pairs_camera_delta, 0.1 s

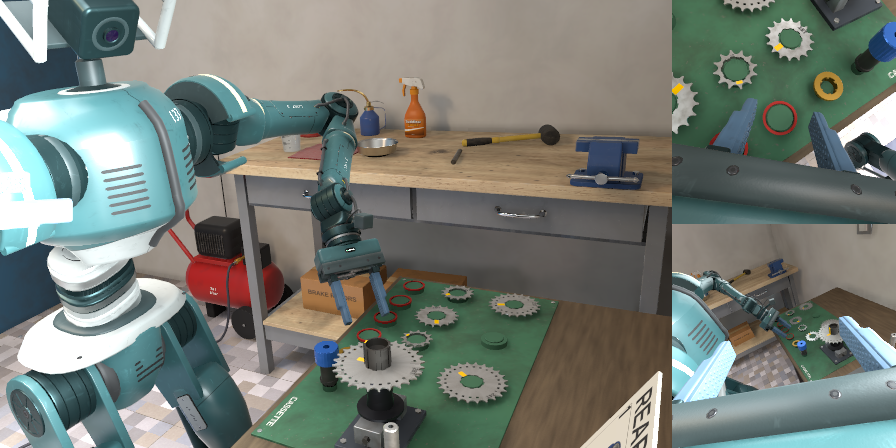R -285 -27 578, 74 -9 67, 67 26 -70, 110. L 50 149 1026, 28 89 -36, -94 18 -28, 56. Base. Camera 536, -7 -94 -33

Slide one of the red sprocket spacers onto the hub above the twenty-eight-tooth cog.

R: position x=+0 y=+0 z=+0 | L: position x=+1 y=+3 z=+0 rotation rx=+0.0 ry=-0.1 rz=+0.0 | base forward=+0 left=+0 turn_left=+0.0
